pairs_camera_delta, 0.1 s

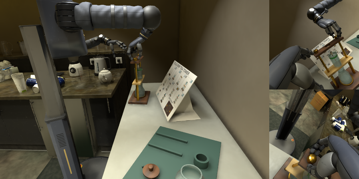R 5 -208 1055, 6 93 37, -99 2 11, 30, tips 15 25 124, 24 70 125, 6 69 125, -10 40 66, -21 39 59. L -125 -298 1279, 45 89 -7, -71 40 58, 96, tips 15 12 123, 21 -106 124, 4 -106 125, -13 -107 122, -28 -104 102. Camera 1383, -7 -93 -37

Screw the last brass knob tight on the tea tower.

R: position x=+0 y=+0 z=+0 rotation rx=-1.9 ry=-26.1 rz=-11.3 grip=-9 thumb thumb_x=+0 thumb_y=+4 thumb_z=+0 index index_x=+0 index_y=-4 index_z=+0 middle middle_x=+0 middle_y=-4 middle_z=+0 ring ring_x=+0 ring_y=+0 ring_z=+0 little little_x=+0 little_y=+0 little_z=+0 | L: position x=+0 y=+0 z=+0
